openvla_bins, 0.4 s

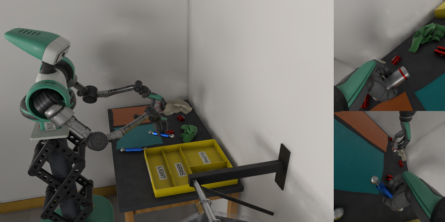R -39 131 1876, 20 88 44, 17 -47 87, 20, tips 16 27 124, 21 63 125, 4 62 125, -12 58 121, -28 59 109. L -51 -9 2131, 15 86 49, -97 23 -11, 38, tips 16 -19 124, 21 -72 125, 4 -72 126, -12 -71 122, -27 -68 109. Base. Camera 1069, -3 -88 -47

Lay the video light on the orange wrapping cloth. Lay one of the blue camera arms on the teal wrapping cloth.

96 116 142 129 175 153 15 128 128 128 128 128 128 128 128 128 128 128 128 128 128 128 87 111 151 128 128 128 62 128 128 128 128 128 128 128 128 128 128 128 128 128 128 128 128 128 128
